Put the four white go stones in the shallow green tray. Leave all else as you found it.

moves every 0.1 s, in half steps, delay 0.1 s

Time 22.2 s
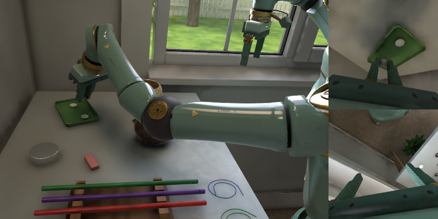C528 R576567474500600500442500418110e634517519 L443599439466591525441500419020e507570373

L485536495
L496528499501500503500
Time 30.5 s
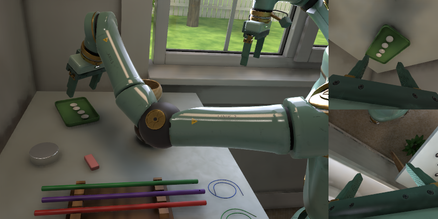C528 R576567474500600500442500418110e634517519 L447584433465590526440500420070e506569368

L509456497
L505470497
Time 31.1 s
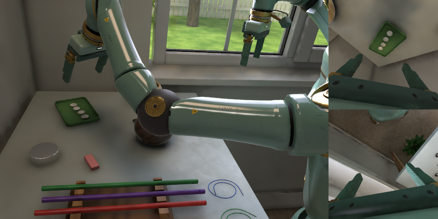C528 R576567474500600500442500418110e634517519 L449574432465590526440500420100e505563369

hold
hold
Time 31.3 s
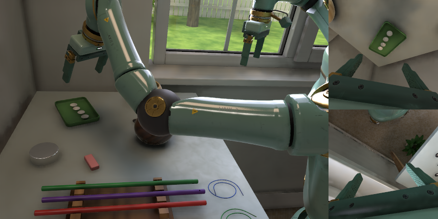C528 R576567474500600500442500418110e634517519 L449574432465590526440500420100e505563369

hold
hold
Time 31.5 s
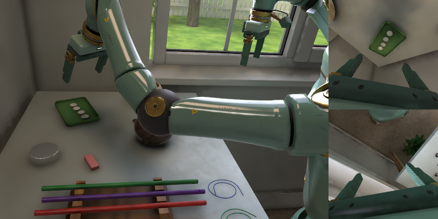C528 R576567474500600500442500418110e634517519 L449574432465590526440500420100e505563369

hold
hold
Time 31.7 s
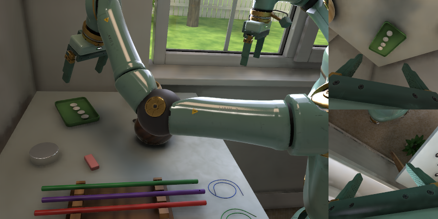C528 R576567474500600500442500418110e634517519 L449574432465590526440500420100e505563369

done
